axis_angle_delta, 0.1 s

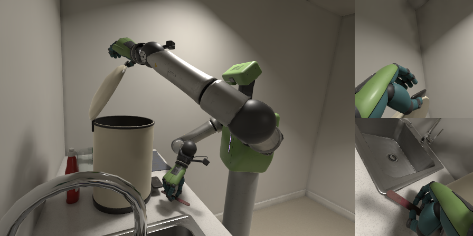R 370 182 32, 0 0 -100, 63 78 0, 5, tips 18 32 107, 18 59 108, 6 44 67, -10 41 59, -22 41 54. L 599 135 591, 37 -83 -43, -61 13 -78, 32, tips 15 -24 124, 21 -71 125, 4 -71 125, -12 -72 122, -27 -74 109. Camera 416 863 496, -5 -98 -17, -100 4 7

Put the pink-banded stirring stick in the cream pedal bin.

right position: 0.0 -0.1 1.9; rotation: 0.03 -0.01 -1.00 0.3; gripper: 0.0; thumb: 0.0 0.2 -0.2; index: 0.0 -0.4 -0.2; middle: 0.0 0.0 0.0; ring: 0.0 0.0 0.0; little: 0.0 0.0 0.0
left position: 0.0 0.0 0.0; gripper: 3.3; thumb: 0.0 0.1 0.0; index: 0.0 0.1 0.0; little: 0.0 0.0 0.0
